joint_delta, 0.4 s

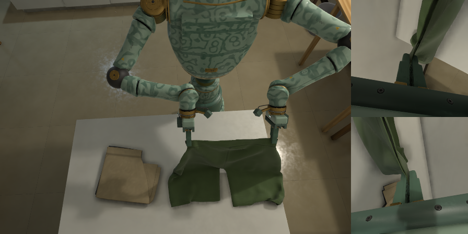R joints 63 36 -86 114 50 -96 22, 497 -122 296, 68 1 -73, 73 0 68, 3. L joints 95 49 -125 119 43 -68 30, 498 233 297, 69 0 -73, -73 0 -69, 3. Torso joints 479. Base. Camera 850 -146 1246, -45 -3 -89, 2 100 -4

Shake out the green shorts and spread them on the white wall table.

R425512456545392480570497 L379526519543382429578497
